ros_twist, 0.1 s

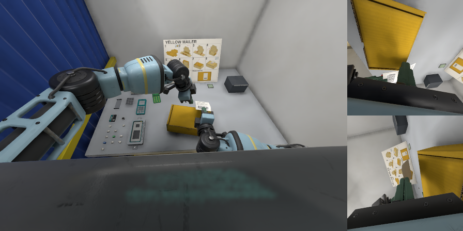R 444 -171 996, 96 -18 -21, -20 5 -98, 0. L 509 -117 997, 13 -38 -92, 96 -18 21, 0. Base. Camera 84 -4 1435, 61 -3 -79, -5 -100 0

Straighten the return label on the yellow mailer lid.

right_twist: {linear: {x: -0.091, y: 0.134, z: -0.023}, angular: {x: 0.00, y: 0.00, z: 0.00}}
right_gripper: {position: 0.000}
left_twist: {linear: {x: 0.000, y: 0.000, z: 0.000}, angular: {x: 0.00, y: 0.00, z: 0.00}}
left_gripper: {position: 0.000}
cmd_vel: {linear: {x: 0.000, y: 0.000}, angular: {z: 0.00}}
